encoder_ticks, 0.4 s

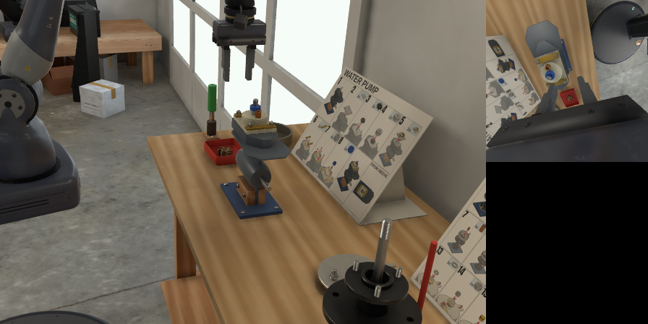R joints 19 30 67 0 83 84, 523 -156 330, -1 0 -100, -98 22 0, 42. Torso joints 501. Base. Camera -101 -1210 700, 47 77 -43, 86 -51 4
2259,2393,2808,2045,2993,3003,42,501,0,0,2048

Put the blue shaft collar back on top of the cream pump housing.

2260,2277,2921,2048,3001,3002,100,501,0,0,2048
